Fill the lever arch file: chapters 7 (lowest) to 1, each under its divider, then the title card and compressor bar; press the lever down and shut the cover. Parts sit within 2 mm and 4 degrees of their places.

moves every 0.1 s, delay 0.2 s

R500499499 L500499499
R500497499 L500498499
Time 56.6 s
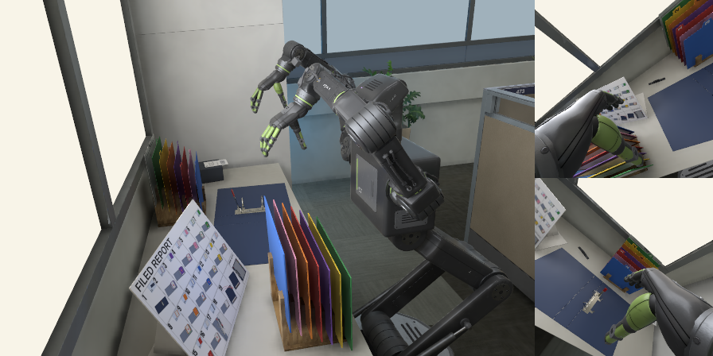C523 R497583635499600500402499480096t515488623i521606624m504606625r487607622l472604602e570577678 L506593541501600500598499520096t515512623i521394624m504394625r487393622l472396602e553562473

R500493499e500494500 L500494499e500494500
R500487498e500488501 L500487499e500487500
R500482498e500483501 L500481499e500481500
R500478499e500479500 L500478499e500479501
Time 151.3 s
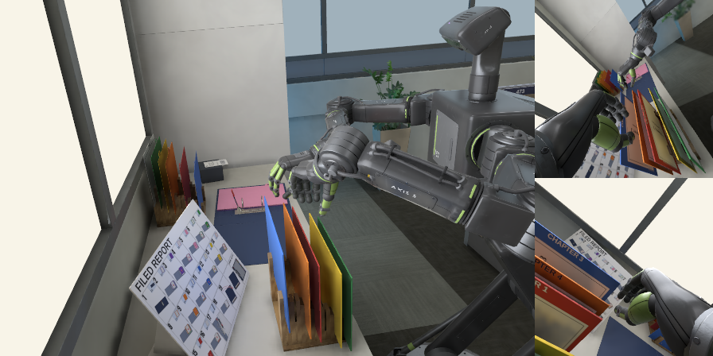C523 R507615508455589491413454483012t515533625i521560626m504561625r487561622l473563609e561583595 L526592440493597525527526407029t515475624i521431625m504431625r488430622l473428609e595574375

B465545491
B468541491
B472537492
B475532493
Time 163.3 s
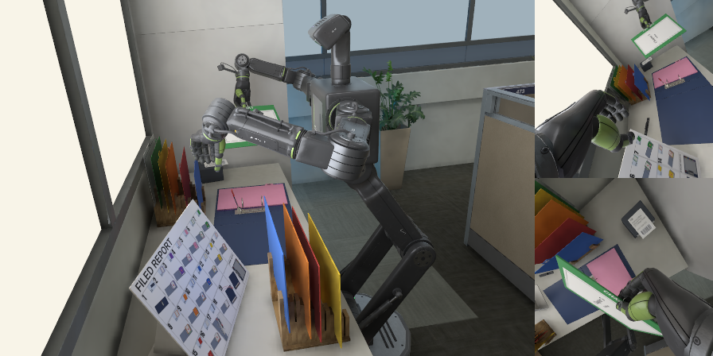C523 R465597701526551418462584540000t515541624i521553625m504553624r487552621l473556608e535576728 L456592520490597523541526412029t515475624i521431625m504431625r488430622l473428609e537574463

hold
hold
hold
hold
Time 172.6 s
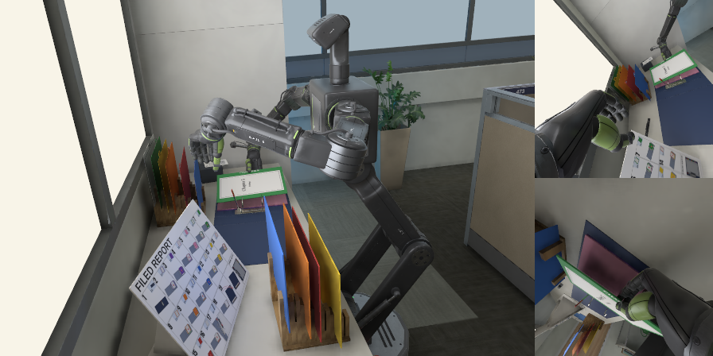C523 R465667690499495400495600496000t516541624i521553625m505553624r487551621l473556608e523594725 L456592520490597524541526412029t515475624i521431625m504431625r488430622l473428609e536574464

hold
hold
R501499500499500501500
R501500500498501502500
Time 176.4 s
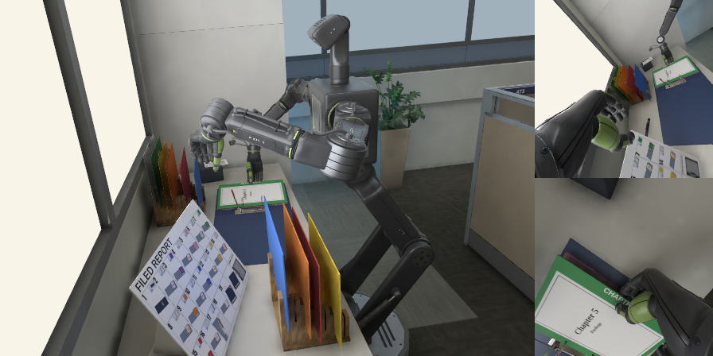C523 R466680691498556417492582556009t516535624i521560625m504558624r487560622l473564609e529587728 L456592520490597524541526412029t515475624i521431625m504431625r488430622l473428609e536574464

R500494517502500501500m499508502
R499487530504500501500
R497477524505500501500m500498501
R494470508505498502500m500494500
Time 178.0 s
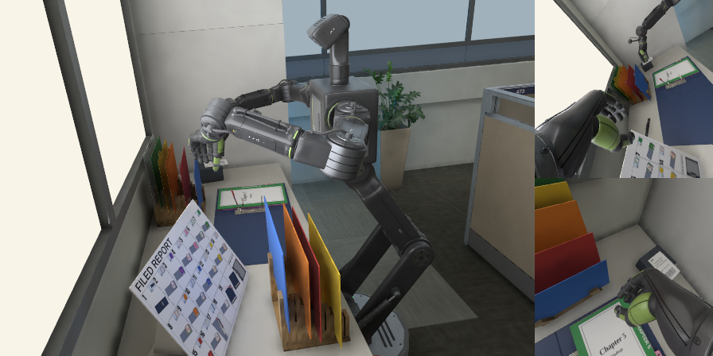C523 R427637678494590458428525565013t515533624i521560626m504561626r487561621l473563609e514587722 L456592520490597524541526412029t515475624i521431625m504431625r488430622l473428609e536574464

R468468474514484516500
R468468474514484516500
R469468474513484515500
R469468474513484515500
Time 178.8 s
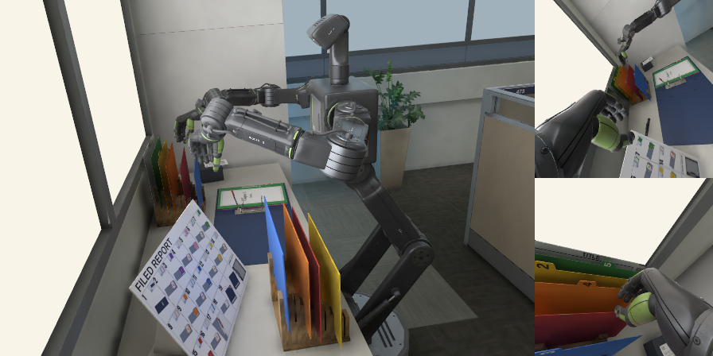C523 R399611658466593486408471526013t515533624i521560626m504561626r487561621l473563609e493587709 L456592520490597524541526412029t515475624i521431625m504431625r488430622l473428609e536574464

R468480485511484508500
R471486490509486505500
R479492494506489502500
R486496498503493501500
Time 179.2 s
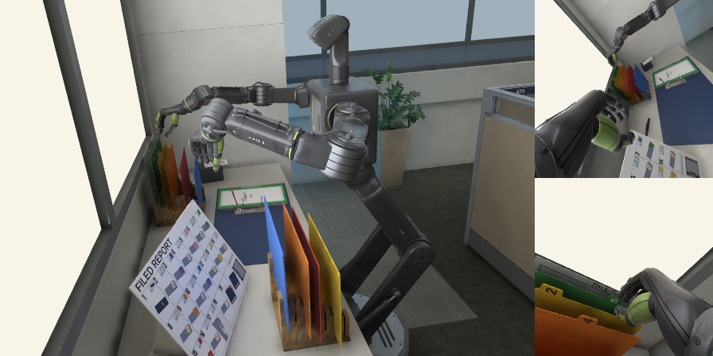C523 R384601650456589493411456496013t515533624i521560626m504561626r487561621l473563609e485584701 L456592520490597524541526412029t515475624i521431625m504431625r488430622l473428609e536574464

R494498501501497500500
R499499501500499500500
hold
hold
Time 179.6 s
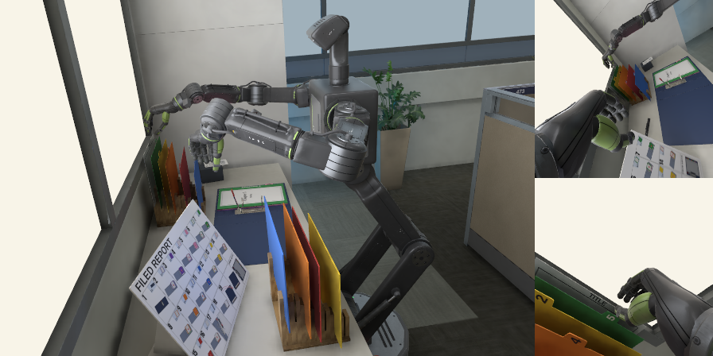C523 R378600649456590494412455486013t515533624i521560626m504561626r487561621l473563609e483582699 L456592520490597524541526412029t515475624i521431625m504431625r488430622l473428609e536574464

hold
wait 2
R502499502
hold
hold
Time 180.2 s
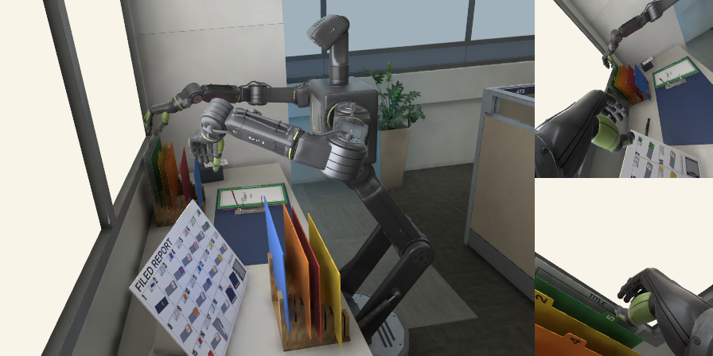C523 R378600650456589493412455486013t515533624i521560626m504561626r487561621l473563609e483583699 L456592520490597524541526412029t515475624i521431625m504431625r488430622l473428609e536574464

hold
R501507501500501500500
R502514501
R502516501500501501500
R501513502
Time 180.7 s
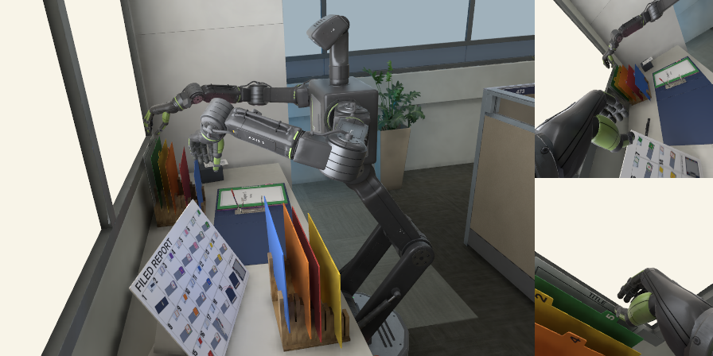C523 R378603650456589494412455487013t515533624i521560626m504561626r487561621l473563609e483584699 L456592520490597524541526412029t515475624i521431625m504431625r488430622l473428609e536574464

R501512501
R501512500
R502512500
R503511500t500504501i500495500m500494500r500495500l500495500
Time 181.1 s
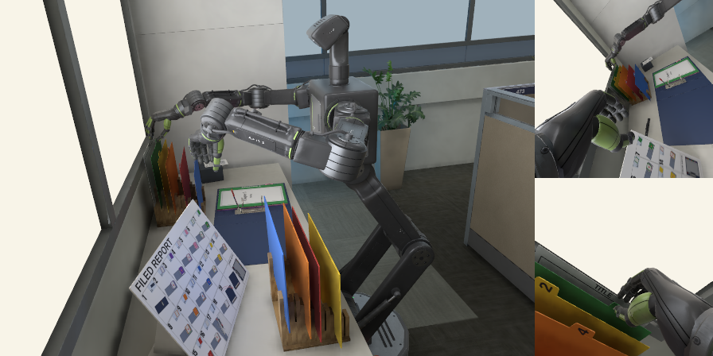C523 R378608650455589494412454487013t515533624i521560626m504561626r487561621l473563609e484587700 L456592520490597524541526412029t515475624i521431625m504431625r488430622l473428609e536574464

R502508501t500504500
Rt500504500i500494500m500496500r500495500l500495500
Rt500506500i500494500m500494500r500495500l500494500
Ri500495500r500495500
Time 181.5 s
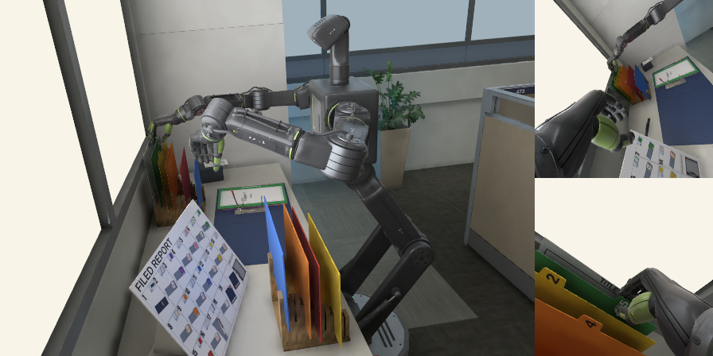C523 R379611650454589494412454487005t515536625i521556626m504556625r487557622l473559609e484589700 L456592520489597524541526412029t515475624i521431625m504431625r488430622l473428609e536574464

Rt500507497i499496498m500500499r500494500l500494500
Rt501508496i499495497m500500498
Rt501509496r501498499
Rt501512496i500494498m500496499r501497499l500497500
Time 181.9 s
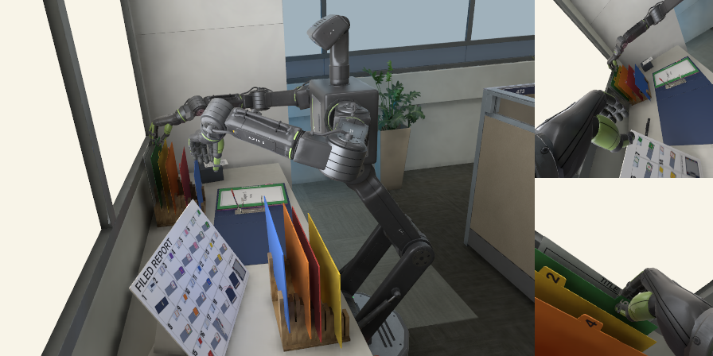C523 R379612650455589494412454487000t515538625i521553626m504552625r487552622l473552610e484589700 L456592520490597524541526412029t515475624i521431625m504431625r488430622l473428609e536574464

Rt501513497
Rt501514496i500494498
hold
Rt501516494i499492497m501496498r501496498
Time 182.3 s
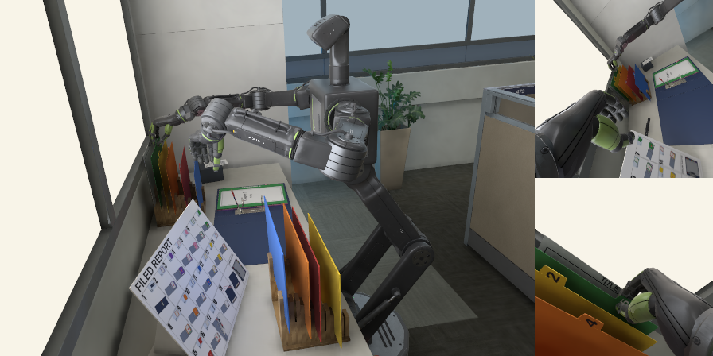C523 R379612650455589494412455487000t515538624i521552625m503552625r487552622l473549610e484589700 L456592520490597524541526412029t515475624i521431625m504431625r488430622l473428609e536574464

R500497500
R500493500500500499500t502518493i499491497m501495498
R499485501500499497500e494485496
R498475501501498494500t502520492e492479493
R498465501503497489500t502522491i498490496m500495497
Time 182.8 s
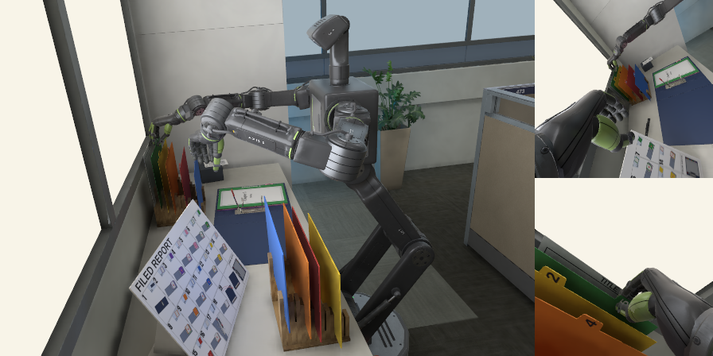C523 R379612650457590494411457487000t515539624i522551625m504551625r488551622l473549610e483586699 L456592520490597524541526412029t515475624i521431625m504431625r488430622l473428609e536574464

R499460500503495486500
R501453502502494486500t502523490i498488495m500494497
R505450504500493489500
R511447507496491496500t503524489i499486494m501493497
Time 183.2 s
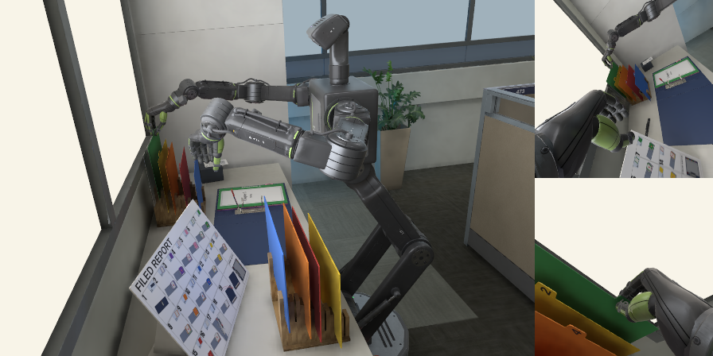C523 R378597650473596495406473480000t515540624i520551625m504551625r488550621l473549610e478574692 L456592520489597524541526412029t515475624i521431625m504431625r488430622l473428609e536574464

R515445511493491502500
R517444515490492506500t503526488i500484493
R518445514488491509500e512490516
R517452513489492509500t503527487i502482492r500499500
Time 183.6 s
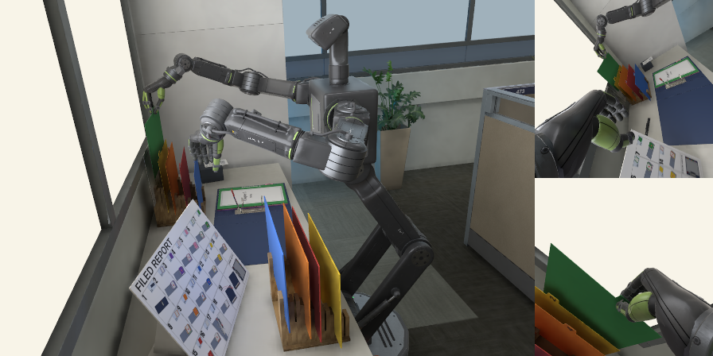C523 R384571653477596483409473469000t516541624i517552625m504550624r488548620l473549610e480567693 L456592520490597524541526412029t515475624i521431625m504431625r488430622l473428609e536574464

R515459510491494508500
R511471506493495505500t502528486i502481491m501493496
R507480504495497503500t501530485m501492496r500497499
R503490502
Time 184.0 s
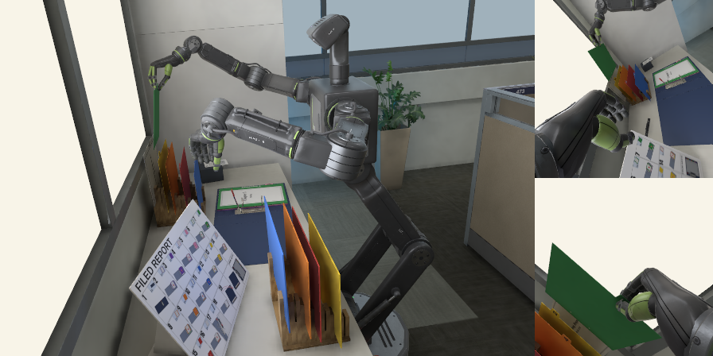C523 R390555657469590469416459465000t517541624i521552626m504550625r488548621l473549610e484565699 L456592520489597524541526412029t515475624i521431625m504431625r488430622l473428609e536574464

Rt501531483i499480490m500491495
Rt501532483i500478490r501497499
R502499501t501533482i499478489
hold
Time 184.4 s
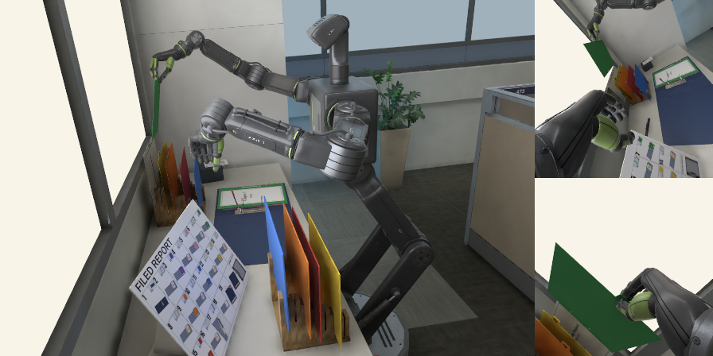C523 R390551657468588466417456465000t517542624i521552626m506550625r488547621l473549610e484564699 L456592520490597524541526412029t515475624i521431625m504431625r488430622l473428609e536574464

Rt501534480m499490494
Rt501535479i498477488r500496498
hold
R502499500
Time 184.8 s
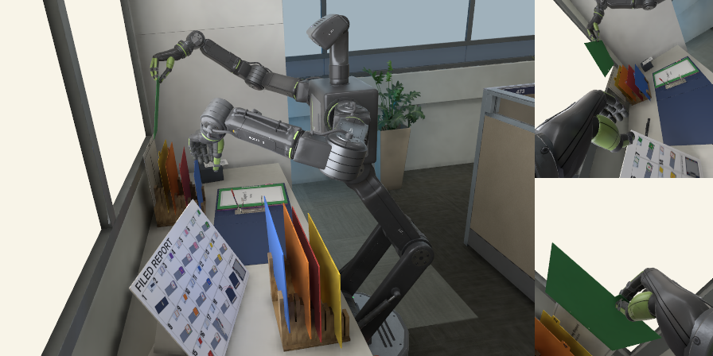C523 R390551658468588466417456465000t517542624i521552626m505550625r488547621l473549610e484564699 L456592520490597524541526412029t515475624i521431625m504431625r488430622l473428609e536574464

R508499502498500500500
R515499505496501499500i498475487r501496498
R526498509494502497500
R536498512492503496500
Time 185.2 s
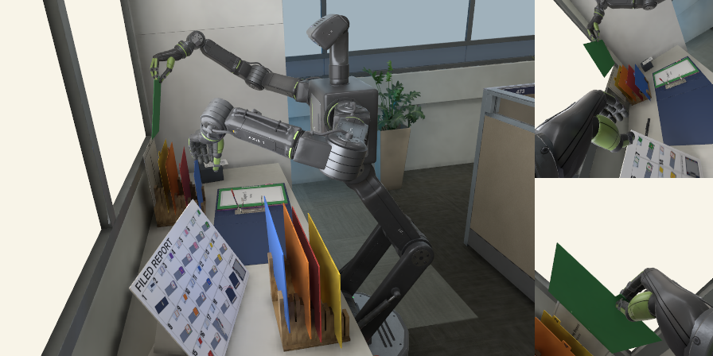C523 R393552658468588464417456466000t517542623i520553626m505550624r487546620l473549610e486566702 L456592520490597524541526412029t515475624i521431625m504431625r488430622l473428609e536574464

R547499516490505495500i497476488e534510534
R555499519488506494500
R558500520487506492500
R557503519486506491500
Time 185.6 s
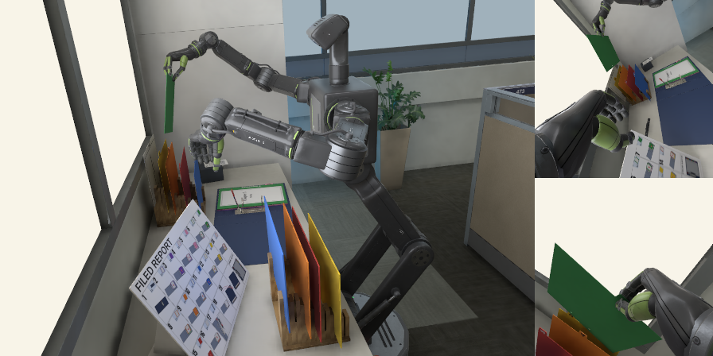C523 R412552664471584454412458479000t517542623i522553626m505549624r487546620l473549610e501570715 L456592520490597524541526412029t515475624i521431625m504431625r488430622l473428609e536574464

R551511518487506489500t500535480i497476488r502495498
R543519518488507487500
R534529517488508484500
R528537517488509481500
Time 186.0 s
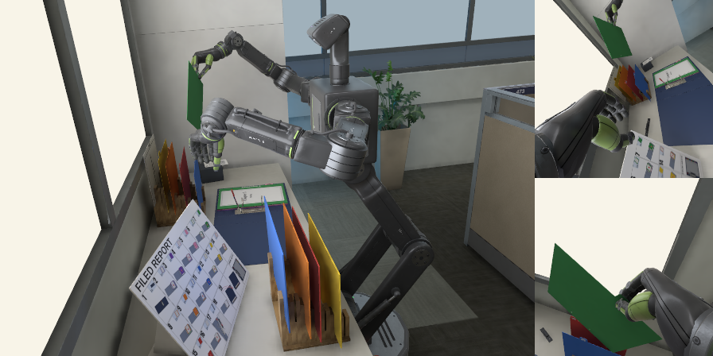C523 R432555670476578443406466493000t517542624i521553626m505549624r488545620l473549610e522574726 L456591520489597524541526412029t515475624i521431625m504431625r488430622l473428609e536574464

R522543516489509479500t499535480i498475487r500497498
R519547516490509478500
R518549516490509478500
R519549516490509478500
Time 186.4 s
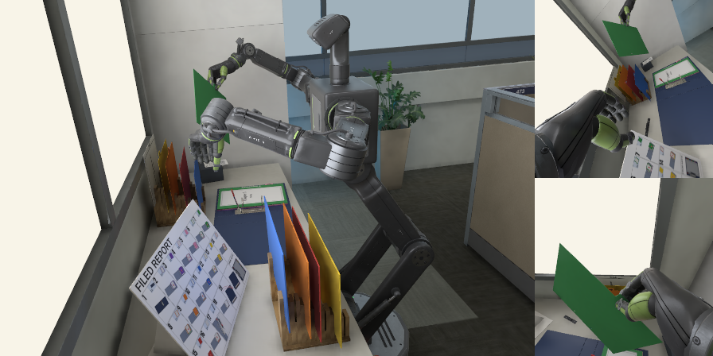C523 R444575677491571430401498512000t517542624i521553626m505549624r488545620l473549610e538575729 L456592520490597524541526412029t515475624i521431625m504431625r488430622l473428609e536574464

R519548516490510479500e520499501
R519549516490510478500
R519549516490509478500
R519550516491509478500
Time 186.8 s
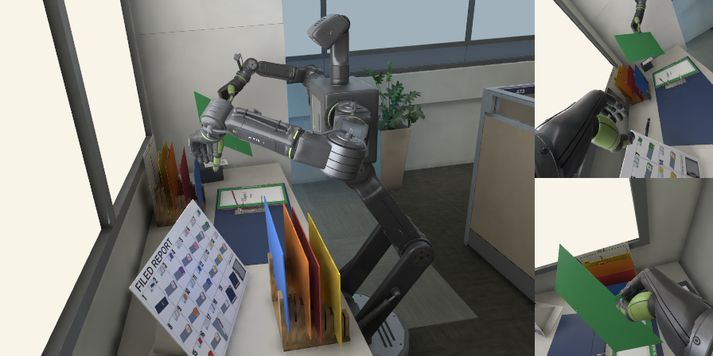C523 R451593683500562421407528522000t517542624i521553626m505549624r488544620l473549610e548574730 L456592520490597524541526412029t515475624i521431625m504431625r488430622l473428609e536574464

R518549516491510479500
R519549516490510479500
R519549516490509478500
R519549515490509478500t498535480i498475487
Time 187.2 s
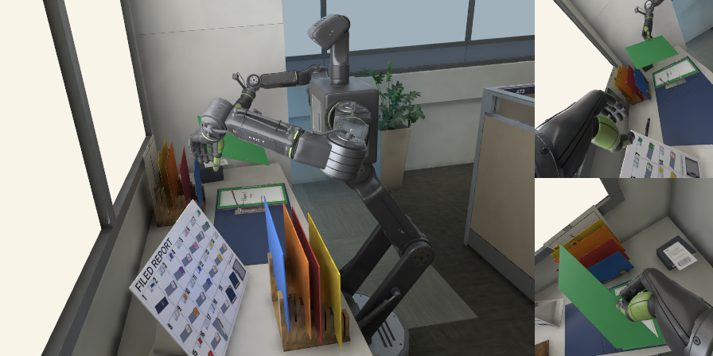C523 R460617690506545411428564528000t517542624i521553626m505549624r488544620l473549610e551572729 L456592520490597524541526412029t515475624i521431625m504431625r488430622l473428609e536574464

R519549515490510479500
R520549515491510479500
R519548513491509480500
R518547510491508481500
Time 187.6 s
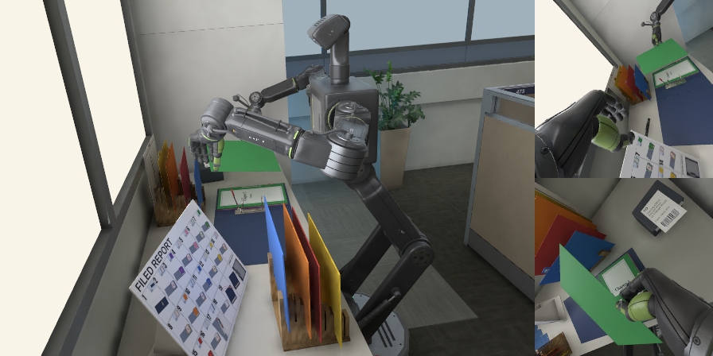C523 R467636696505530405452584525000t517542624i521553626m505549624r488544620l473549610e547573730 L456592520489597524541526412029t515475624i521431625m504431625r488430622l473428609e536574464

R515543507493506485500m500492496
R511537503495505489500
R508529498497503493500
R505522495499502496500
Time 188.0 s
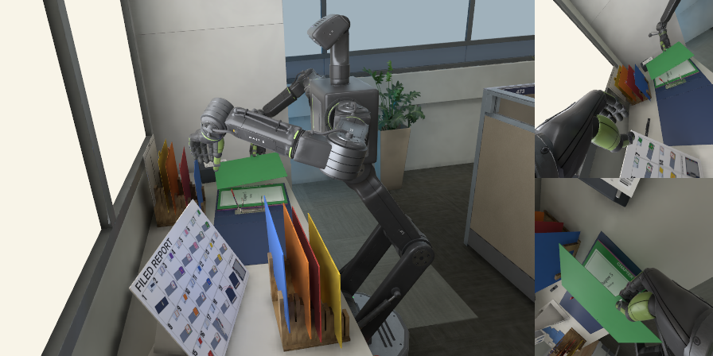C523 R474657700500516401479597516000t517542624i521553626m505549624r488544620l473549610e538579729 L456592520490597524541526412029t515475624i521431625m504431625r488430622l473428609e536574464

R503514495
R502508496
Rt497535480
hold
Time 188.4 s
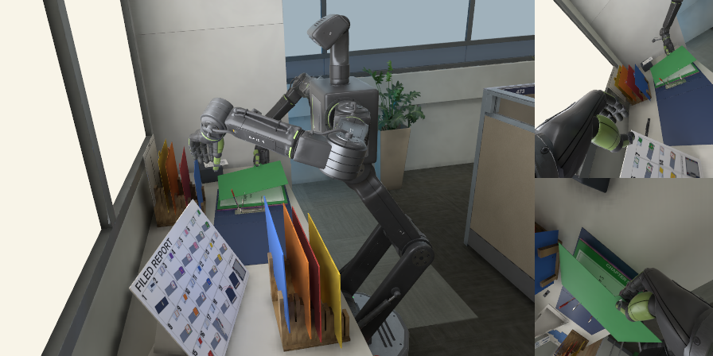C523 R475665698499515401483597515000t517542624i521553626m505549624r488544620l473549610e535582729 L456592520490597524541526412029t515475624i521431625m504431625r488430622l473428609e536574464

hold
hold
hold
R500499499
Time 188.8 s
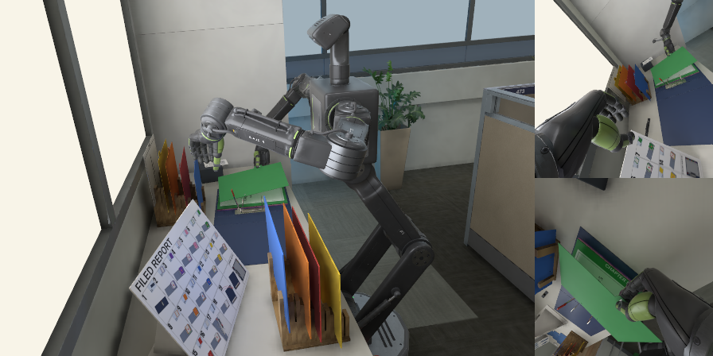C523 R475665698499516401483597516000t517542624i521553626m505549624r488545620l473549610e535582729 L456592520490597524541526412029t515475624i521431625m504431625r488430622l473428609e536574464

hold
R500498499
hold
hold
hold
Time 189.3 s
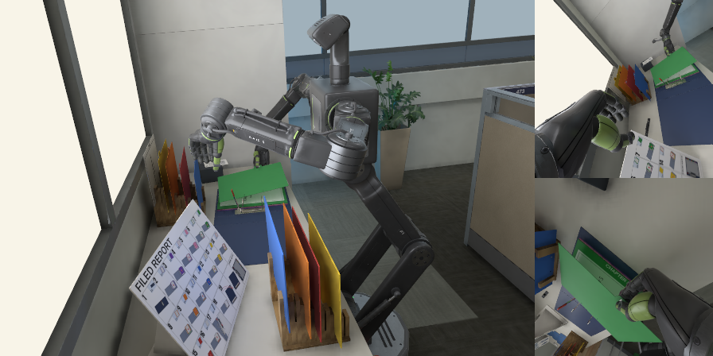C523 R474665698499516401483597516000t517542624i521553626m505549624r488545620l473549610e535582729 L456592520490597524541526412029t515475624i521431625m504431625r488430622l473428609e536574464

hold
Rt496535480r501496498
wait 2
R502500497500500502500
R503500495500501505500
R504501494499502507500
R504502493499502509500
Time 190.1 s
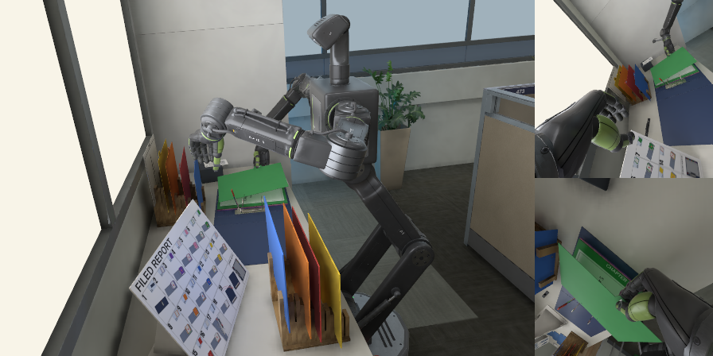C523 R475665697498516401480597516000t516541624i521552626m505549624r488544620l473549610e536581729 L456592520490597524541526412029t515475624i521431625m504431625r488430622l473428609e536574464

R504503494500502508500
R503502496500502505500
R502501497
R501500499
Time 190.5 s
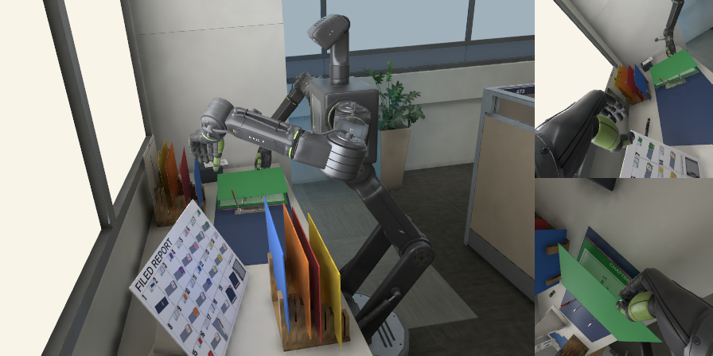C523 R476667694493515401470594516000t516541624i521552626m505549624r488544620l473549610e537580729 L456592520490597524541526412029t515475624i521431625m504431625r488430622l473428609e536574464

hold
hold
hold
hold
R501498499500500501500
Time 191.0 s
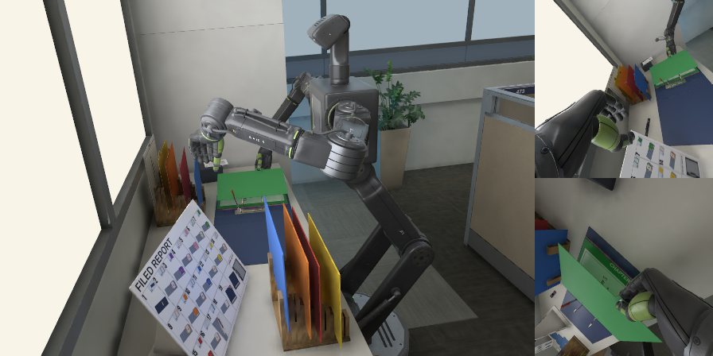C523 R476667694493515401470594516000t516541624i521552626m505549624r488544620l473549610e537580729 L456592520490597524541526412029t515475624i521431625m504431625r488430622l473428609e536574464

hold
R501499500
hold
R500499499
R499499498t495535480 B500500498
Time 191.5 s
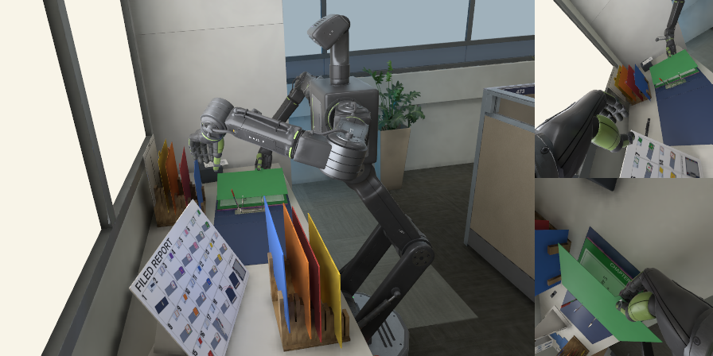C523 R476667694493515401470594516000t516541624i521552626m505549624r488544620l473549610e537580729 L456592520490597524541526412029t515475624i521431625m504431625r488430622l473428609e536574464

R497499496500499500500 B500500495
R494499494500498500500 B500500491
R492498492500497500500 B500500488
R490499491500497500500 B500500485
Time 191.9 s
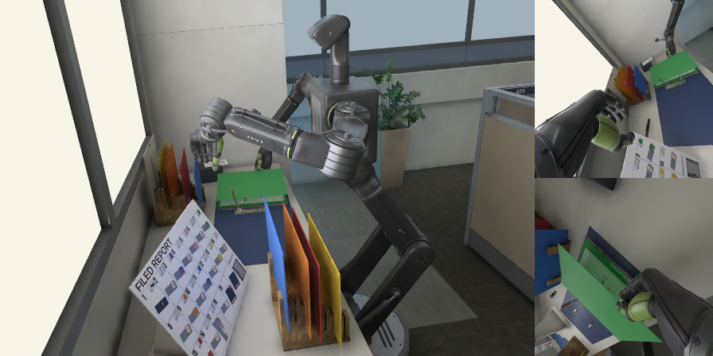C523 R476667694493515401470594516000t516541624i521552626m505549624r488544620l473549610e538581729 L455592522490597524540526412029t515475624i521431625m504431625r488430622l473428609e534574464

R488499489499496500500 B500500483
R487499487499496500500 B500500481
R486499486500496501500 B500500479
R486499486500496501500 B500500478
